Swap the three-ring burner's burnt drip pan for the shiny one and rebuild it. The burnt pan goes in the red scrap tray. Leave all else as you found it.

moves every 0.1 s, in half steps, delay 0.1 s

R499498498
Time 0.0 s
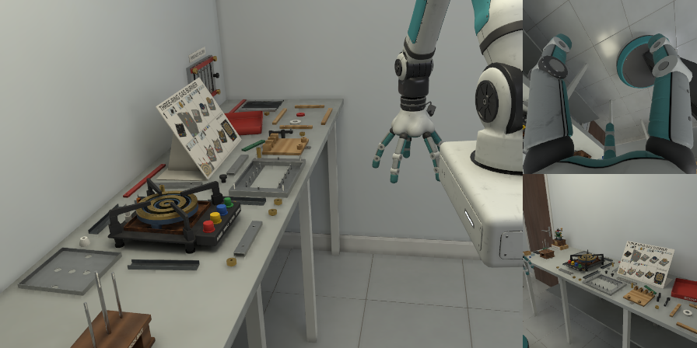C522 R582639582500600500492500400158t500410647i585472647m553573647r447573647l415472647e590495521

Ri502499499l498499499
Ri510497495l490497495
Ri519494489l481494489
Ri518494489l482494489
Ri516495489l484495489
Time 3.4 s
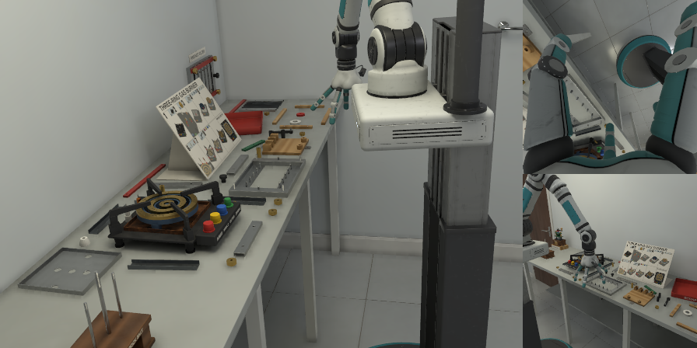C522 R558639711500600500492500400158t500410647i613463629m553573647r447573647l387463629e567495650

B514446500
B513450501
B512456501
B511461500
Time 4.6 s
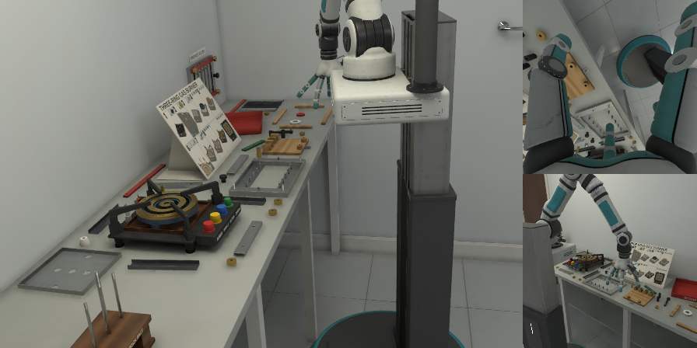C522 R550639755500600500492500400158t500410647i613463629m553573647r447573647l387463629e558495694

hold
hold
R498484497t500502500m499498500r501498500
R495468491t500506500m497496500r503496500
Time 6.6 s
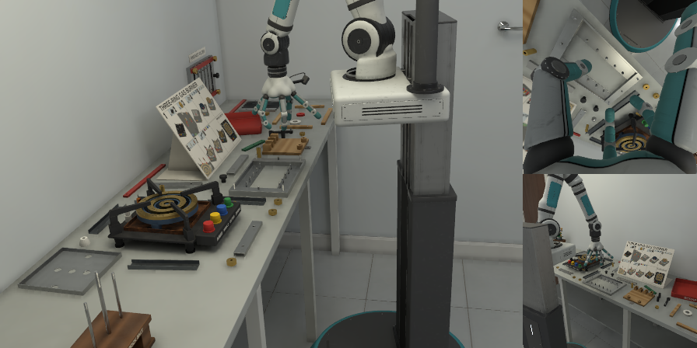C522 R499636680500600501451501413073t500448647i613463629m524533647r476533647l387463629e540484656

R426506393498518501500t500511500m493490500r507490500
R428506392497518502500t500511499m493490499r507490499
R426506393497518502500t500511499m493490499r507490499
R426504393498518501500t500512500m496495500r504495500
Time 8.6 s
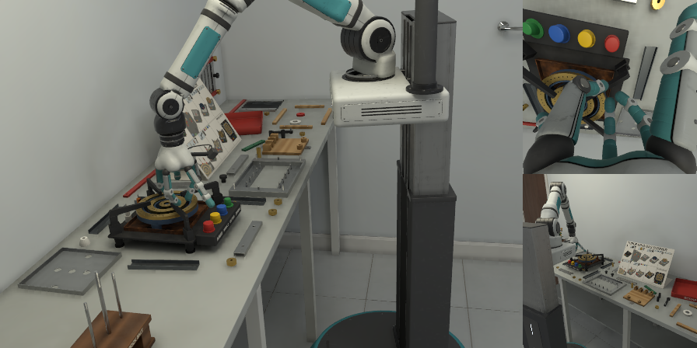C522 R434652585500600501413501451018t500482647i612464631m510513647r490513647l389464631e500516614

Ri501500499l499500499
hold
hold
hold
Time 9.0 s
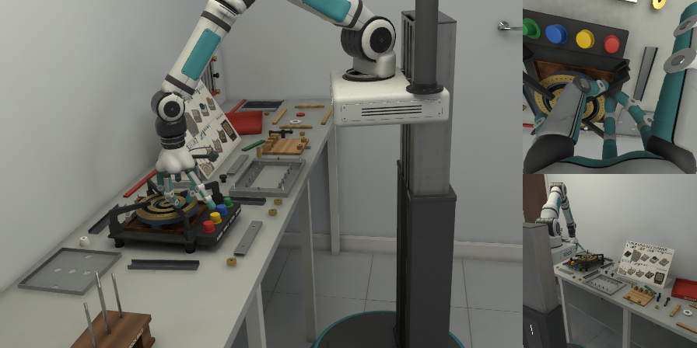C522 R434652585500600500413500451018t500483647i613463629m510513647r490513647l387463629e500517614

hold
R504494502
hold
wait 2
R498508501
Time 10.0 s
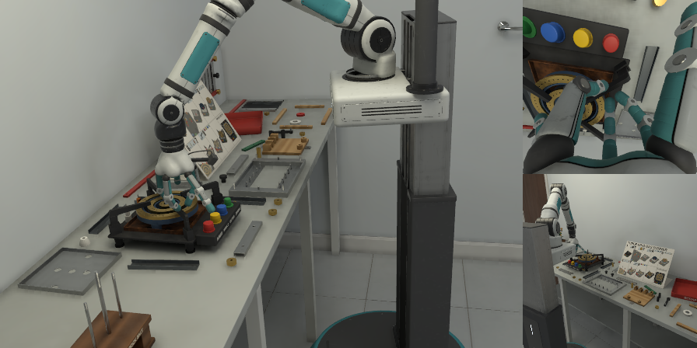C522 R434655585500600500413500451018t500483647i613463629m510513647r490513647l387463629e498519614

R500518500t500502500m499499500r501499500
R504508502t500505500m497496500r503496500
R504500502t500505500
Rt500505500m497496500r503496500
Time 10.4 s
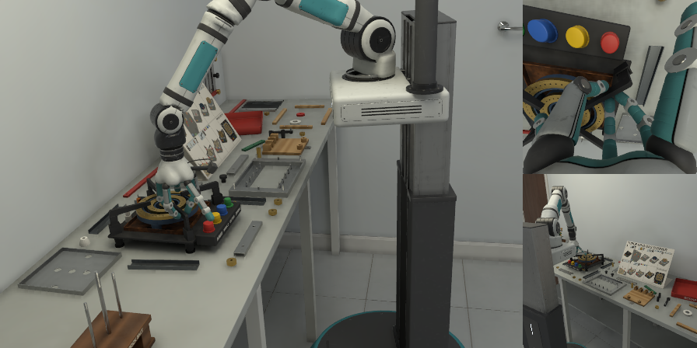C522 R433660584500600500412500452016t500484647i613463629m509513647r491513647l387463629e496522613

Rt500505500m497495500r503496500
Rm497495500r504495500
Rt500504498i499500500m497497498r503497498
Rt500511492i496501503m494492493r506492493l504501503
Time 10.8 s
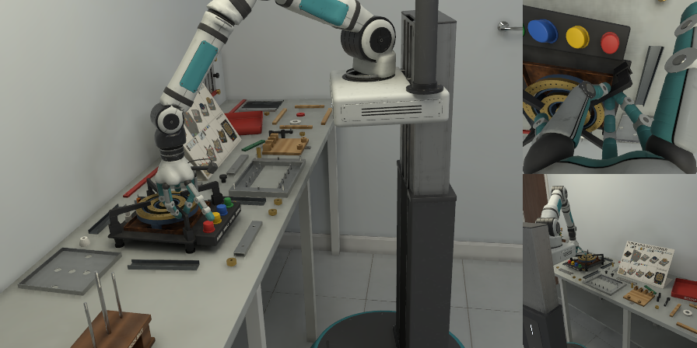C522 R433660584500600500412500452007t500488648i613463629m507509648r493509648l387463629e497522613

Rt500518487i494502505m490487488r510487488l506502505
Rt500519487i494502505m489485488r511486488l506502505
R501494502i494502505r510486489l506502505
R501484502i494502505m490486489l506502505
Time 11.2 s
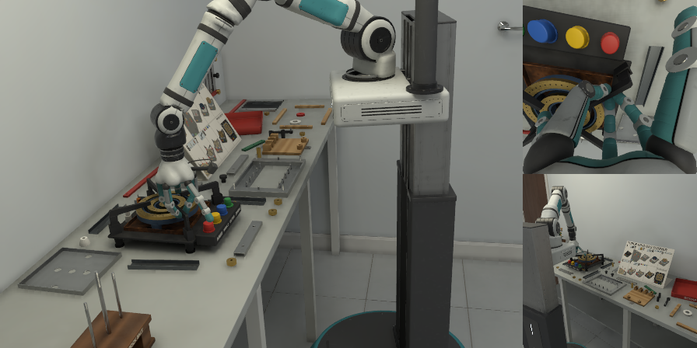C522 R433660584500600500412500452005t500490646i608465633m506508646r494508646l392465633e496522613

R501470502i494502504l506502505
R504454502i494502504l506502504
R505444504i494502504l506502504
R506442510500504500500i493502504l507502504
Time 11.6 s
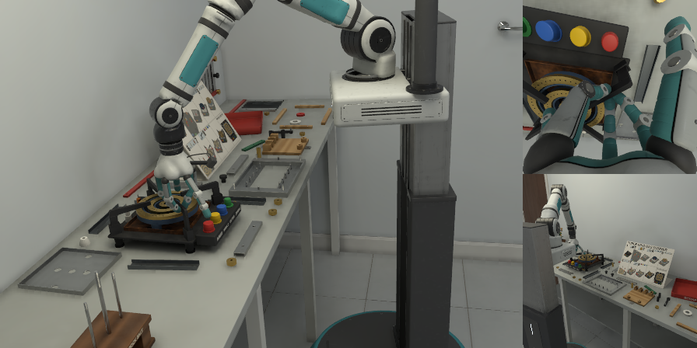C522 R433653584500600500412500452005t500490646i600467639m506508646r494508646l399467639e500517614

R514448522500508500500i493502504l507502504
R527464540500516500500i493502504l507502504
R540482560500526500500
R552494583500534500500i495502503l504501502
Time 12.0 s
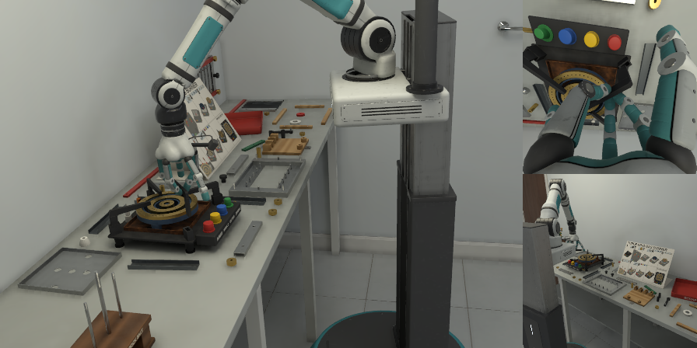C522 R437644590500600500408500460005t500490646i593470643m506508646r494508646l407470643e505508619

R563500598500540500500
R568500606500544500500
R569500608502546499500
R568500606502544499500
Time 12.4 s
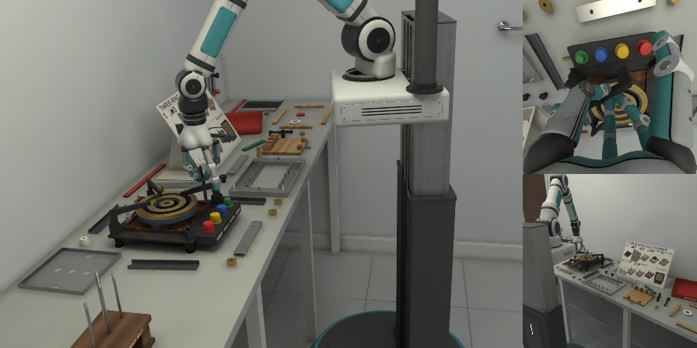C522 R448645608500600500401500485005t500490646i589471645m506508646r494508646l410470645e509502627

R570500605500544500500
R568500606500544500500
R565500608502546499500
R561502610502546499500
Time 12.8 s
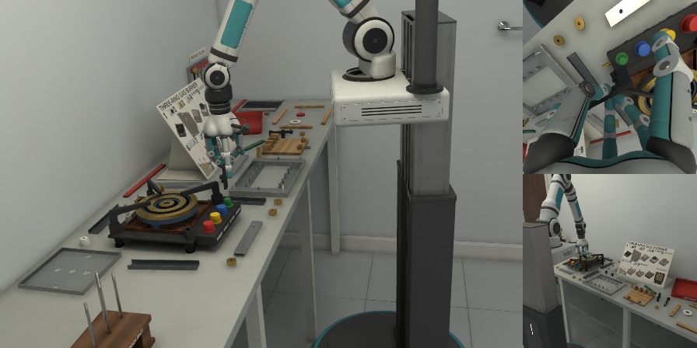C522 R463645631500600500402500519005t500490646i589471645m506508646r494508646l410470645e516495638

R558502612502544499500
R554500615502544499500
R551500617500546500500
R545502618500546500500
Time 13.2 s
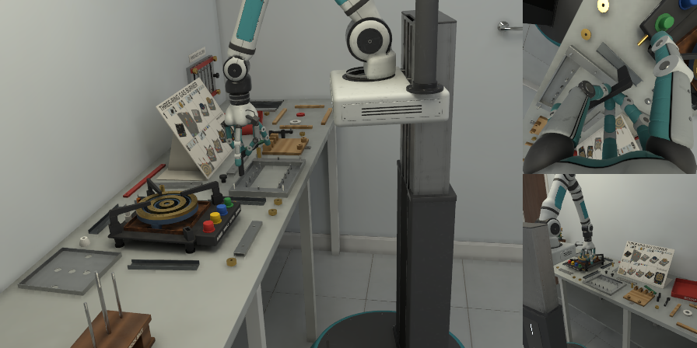C522 R475646655500600500414500551005t500490646i589471645m506508646r494508646l410470645e520492650

R541502620502546499500
R535502622502546499500
R531500622502544499500
R527500624502544499500
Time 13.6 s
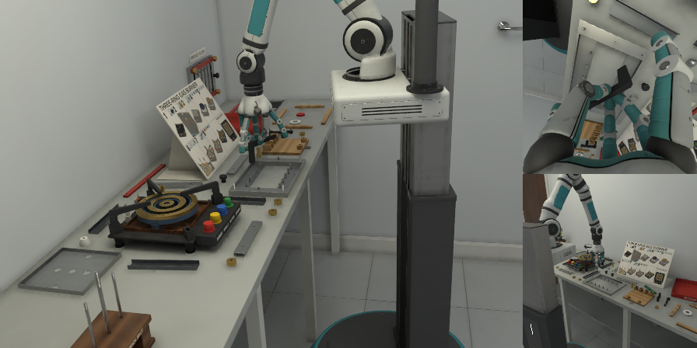C522 R484647680500600499436501577005t500490646i589471646m506508646r494508646l410470645e524492663

R523500625502544499500
R521502626502546499500
R519502625502544499500
R519502625502544499500
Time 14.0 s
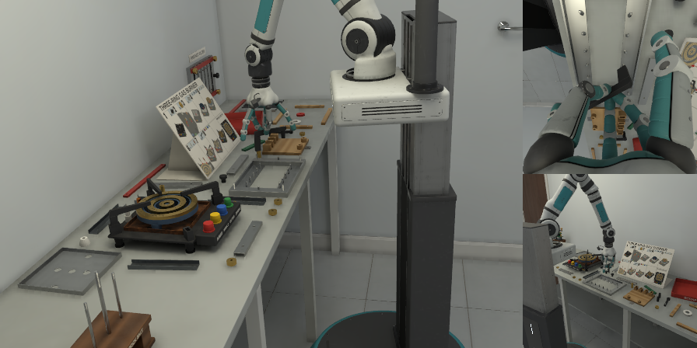C522 R490647707500600499466501594005t500490646i589471646m506508646r494508646l410470645e527495676

R517500626502544499500
R516500624503544501500
R516500622503544501500
R514502606502538499500
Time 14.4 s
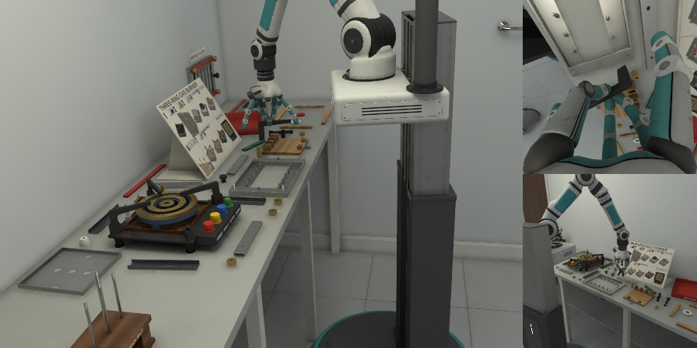C522 R494648734500600499499501600005t500490646i589471646m506508646r494508646l410470645e529501689

R513506586502532499500
R509522560502522499500
R506536536503514501500
R502538515
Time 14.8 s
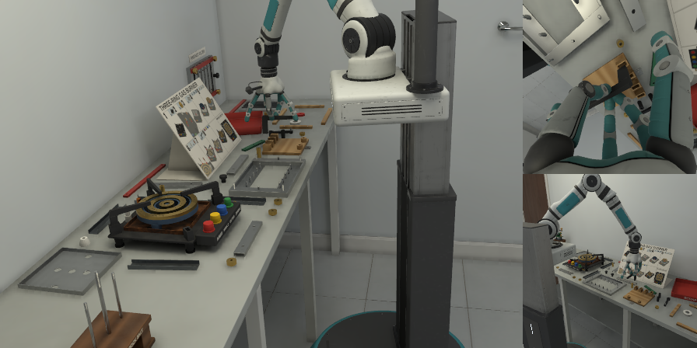C522 R496651753501600499523501597005t500490646i589471646m506508646r494508646l410470645e530509700

R502530503
R502516499500500500500
hold
hold
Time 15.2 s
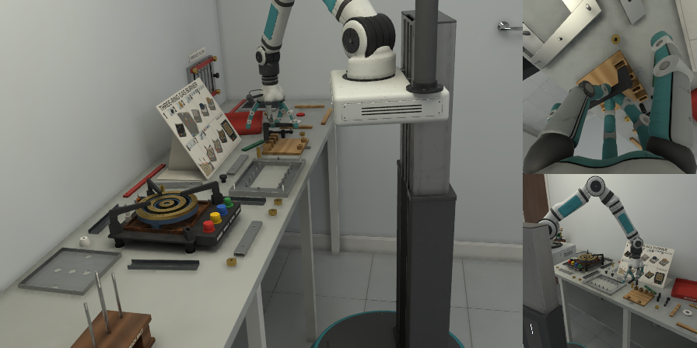C522 R496658756501600500526500597005t500490646i589471646m506508646r494508646l410470645e529514704

R502496496
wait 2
R502498496
R501498494
R501496494
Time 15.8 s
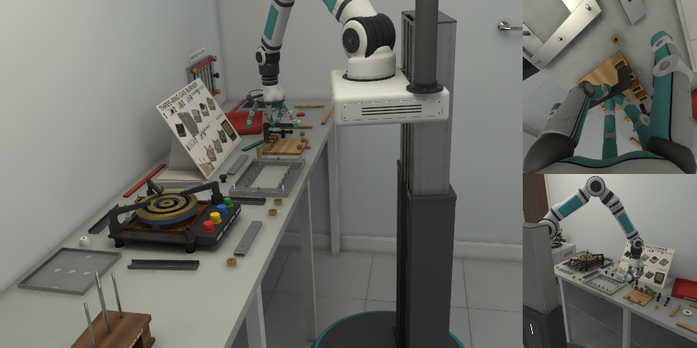C522 R497658755501600500526500597005t500490646i589471646m506508646r494508646l410470645e529514704

hold
hold
hold
R503500498
R502504496
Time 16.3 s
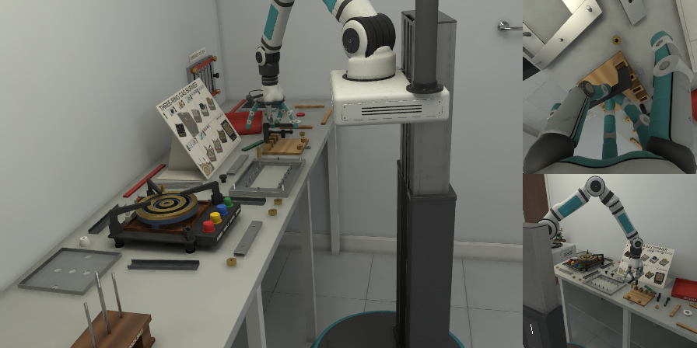C522 R496658755501600500526500597005t500490646i589471646m506508646r494508646l410470645e529514703

R502506496
R502506496
R502508496
R504508495501500502500
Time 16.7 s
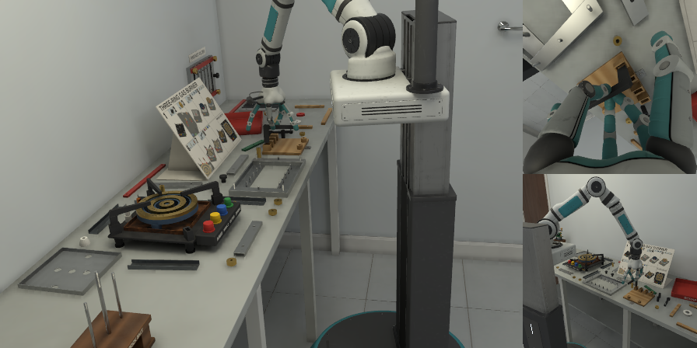C522 R497660755501600499526500597005t500490646i589471646m506508646r494508646l410470645e528515704

R503508498
R503508498
R501508497
R501508497
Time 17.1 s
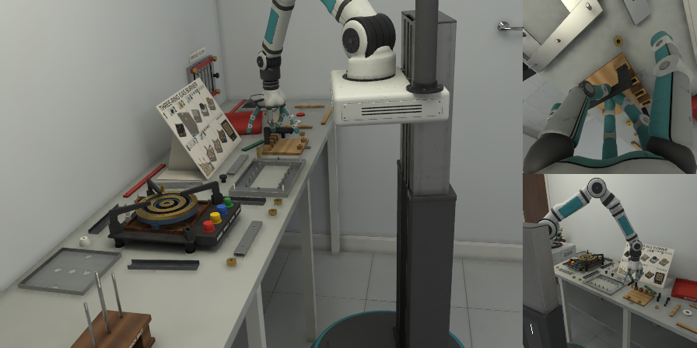C522 R497662755500600500526500597005t500490646i589471646m506508646r494508646l410470645e528516705

R502508499
R502508499
R503508498
R502508496
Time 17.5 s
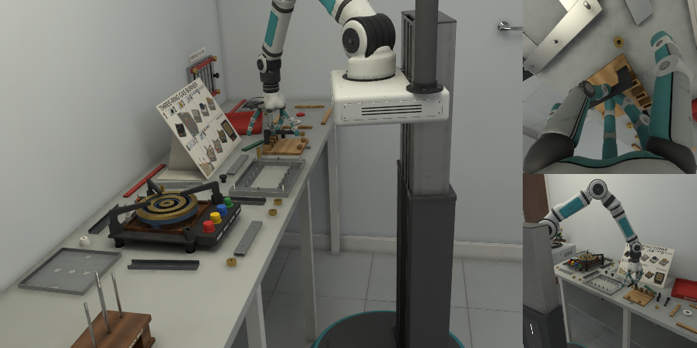C522 R497665755500600500526500597005t500490646i589471646m506508646r494508646l410470645e527518706

R501508497
R501508497
R502506499
hold
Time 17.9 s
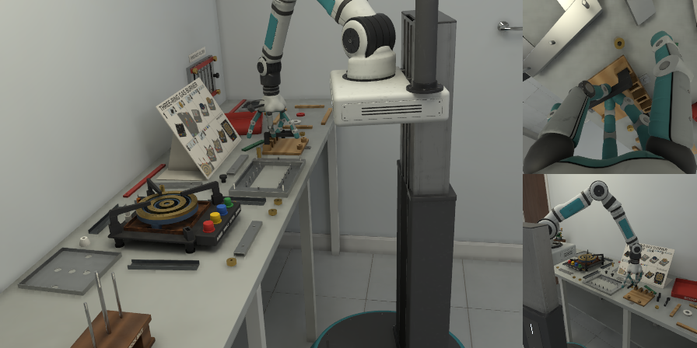C522 R497667754500600500526500597005t500490646i589471646m506508646r494508646l410470645e527519707

hold
Rt500514491m492488491r508488491l501501500
R501502497t500505497m497495497r503495497l501500500
Rt500499500m500501500r500501500l499500500
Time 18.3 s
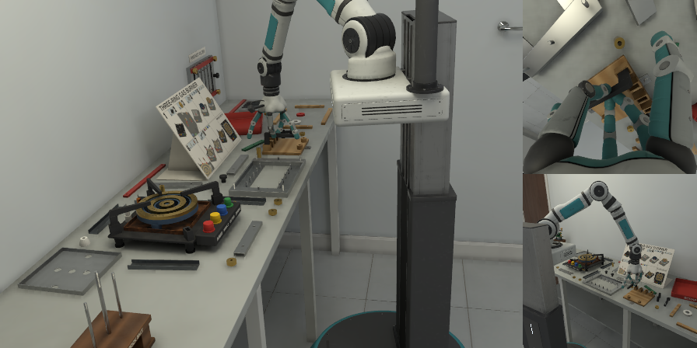C522 R497668755500600500526500597005t500490646i589471646m506508646r494508646l411471645e526520707

R502498499r500501500l499499500
R502488499m501501500r500501500
R501470497t500500499r500501499
R497446492500498500500t500498499m501502499r499502499
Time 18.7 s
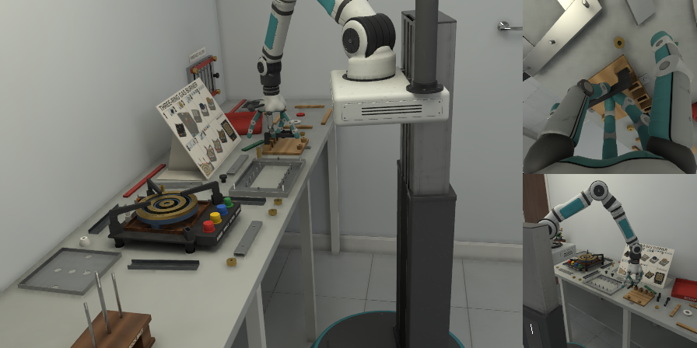C522 R497665755500600500526500597009t500488647i589471646m508510647r493510647l410470645e527518706

R494434483t500495499i507498496m502503499r497504499l494498496
R482442467500496500500t500495500i513496492m502504500r497504500l487496492
R467458447500492500500t500497501i519494488r498503501l484495489
R453478423500490500500l487496491
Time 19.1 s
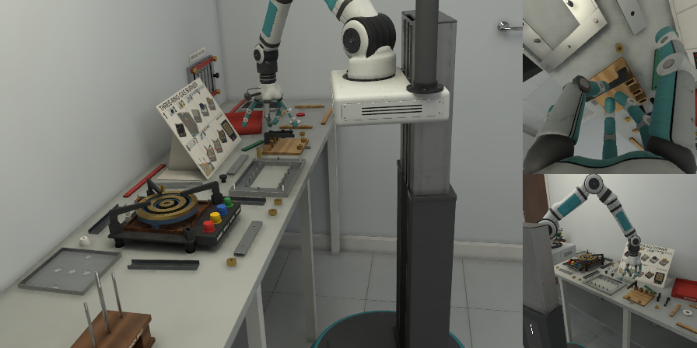C522 R494654750500600500523500597017t500484646i596469641m509513646r490513646l402468640e528511700

R441490405500488500500t500499501i512496491l490497492
R433494396500486500500i507497494l493498495
R432494394500486500500m501500500l495499496
R433494396498486501500l497499497
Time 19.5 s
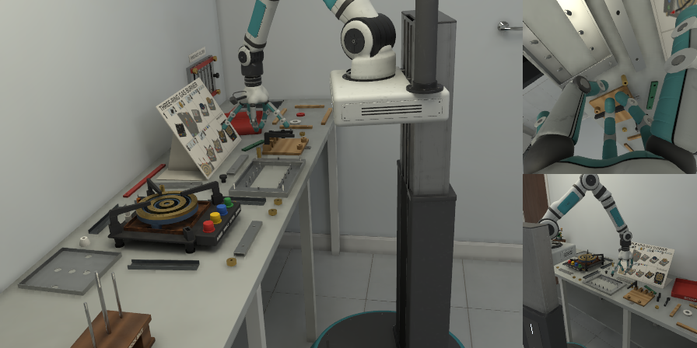C522 R480652730500600501514499599019t500483647i611464631m510514646r490514647l389464631e522506690

R435496395498484501500l499500499
R436494396498484501500i501500499
R435494395498486501500l498499498
R435494395498486501500l496499496
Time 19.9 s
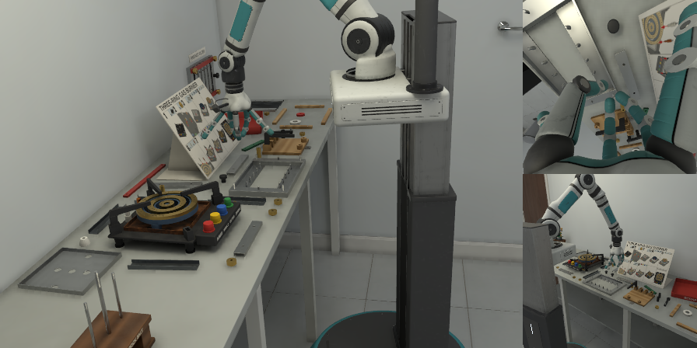C522 R465651707500600500503500600019t500482647i612463630m510514646r490514647l390464632e515504678

R433496396500486500500
R434496397500486500500
R434494397498486501500
R434494397498486501500l497499497
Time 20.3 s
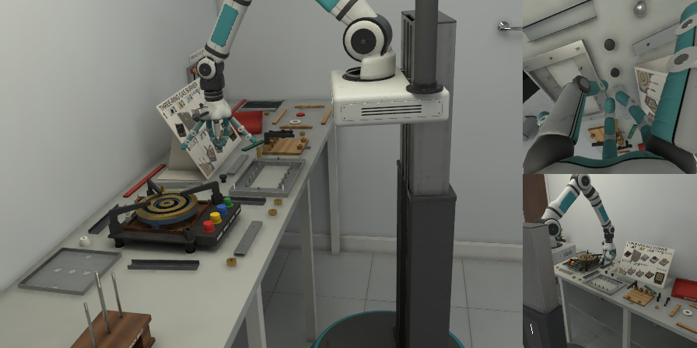C522 R450650684501600501492499600019t500482647i613463629m510514646r490514647l390464632e507505666

R434494397498486501500
R434494397498486501500l496499496
R434496397498486501500
R434496397498486501500l497499497
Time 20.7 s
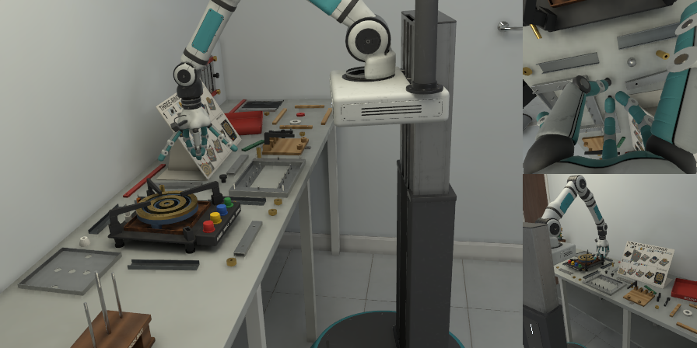C522 R434650659501600501480500598019t500482647i613463629m510514646r490514647l389464631e500509651

R434494397498486501500
R434494397498486501500
R434494397498484501500
R434494397498484501500
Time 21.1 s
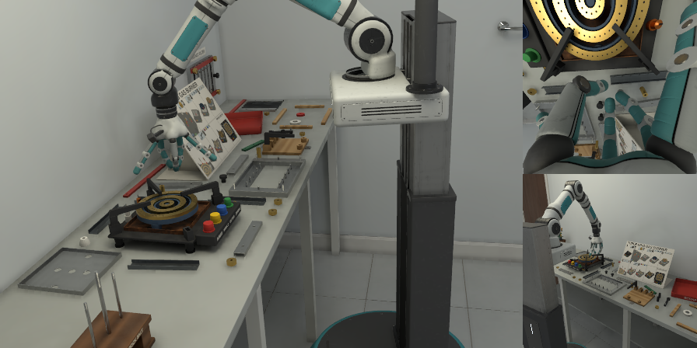C522 R419649636501600500469500595019t500482647i613463629m510514646r490514647l389464631e493517640

R435494399498486501500
R435496399498486501500
R433496400498486501500
R437494402498486501500
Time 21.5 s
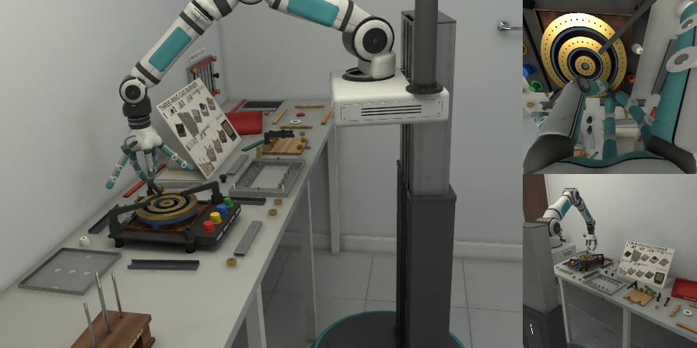C522 R406648616501600500461500592019t500482647i613463629m510514646r490514647l389464631e489525632

R441496409499488503500
R454504430499490503500
R468514452498492501500
R484522474
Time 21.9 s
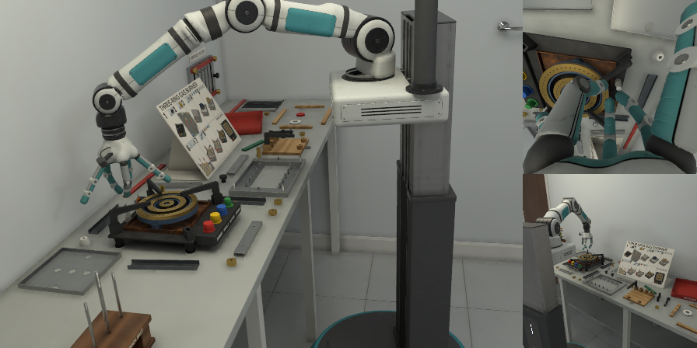C522 R394649599501600500453500588019t500482647i613463629m510514646r490514647l389464631e484541623

R494526490
R501516497
R503504501
hold
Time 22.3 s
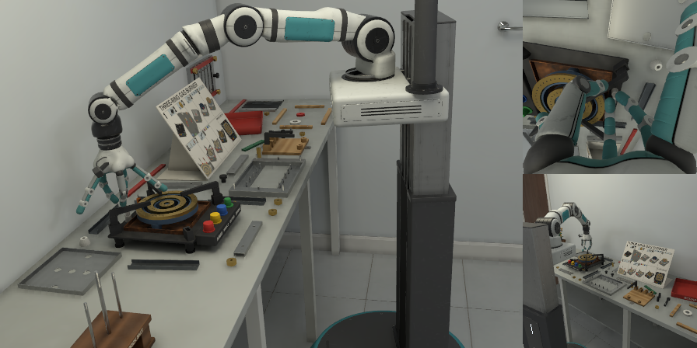C522 R392654596501600500452500588019t500482647i613463629m510514646r490514647l389464631e482549621

hold
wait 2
R501496506
R503496508
hold
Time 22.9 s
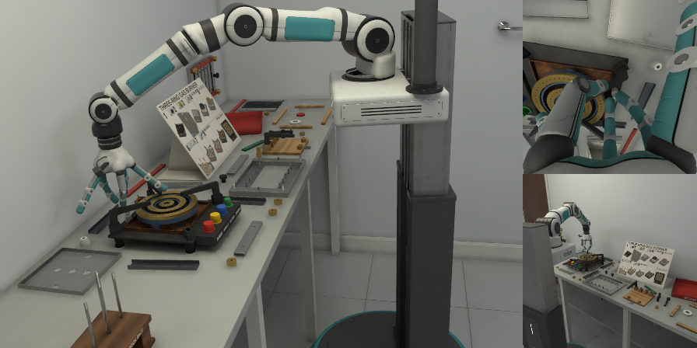C522 R392653597500600500452500588019t500482647i613463629m510514646r490514647l389464631e482549621

R504498502
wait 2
R504508502
R504522502
R503528501
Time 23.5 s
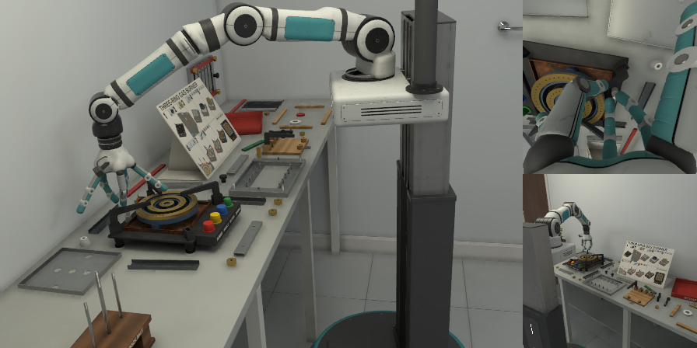C522 R392655597501600500452501588019t500482647i613463629m510514646r490514647l389464631e482551621

R501526502t500501500r500499500l499499498
R504518502t500505500m498497500r502496500
Rm497497500r503496500
Rt500506500m497496500r503496500
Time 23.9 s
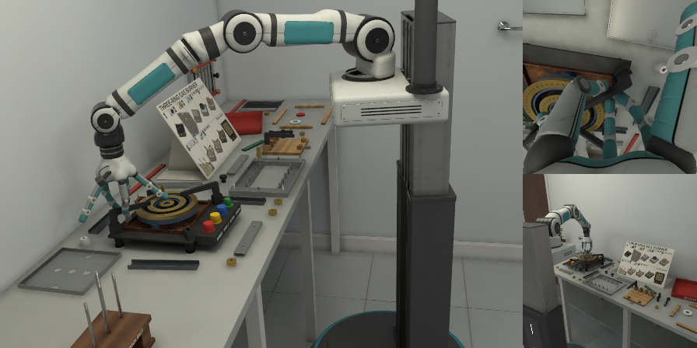C522 R392660597501600500452501588018t500484647i613463629m510513646r490514647l390464632e481554621

Rt500506500m497496500r504495500
Rt500506500m497496500r503495500l496499496
Rt500500499m498498500r501499499
Rt500507495i499500501m497495496r504495495l496499497
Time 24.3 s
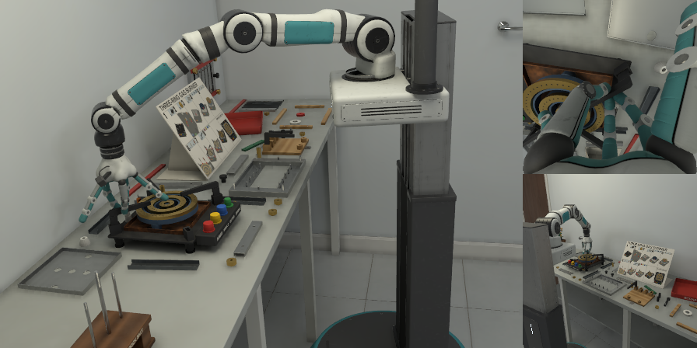C522 R392660597500600500452500588008t500489648i613463629m507510648r493510648l391464633e481553621

Rt500514490i495502505m493490492r508489491l499500499
Rt500521486i494502505m490486488r511485488l503501502
Ri494502505l506502505
R501486502t500519488i494502505m491487490r510486490l506502505
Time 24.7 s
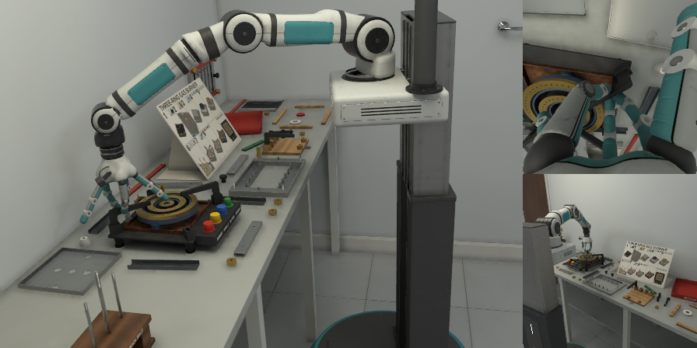C522 R392660597501600500452501588005t500490646i608465633m506509646r494509646l392465633e481553621

R501472502i494502505l506502505
R504456502i494502505l506502504
R504444502i494502504l506502504
R507432507i495502503l505502504
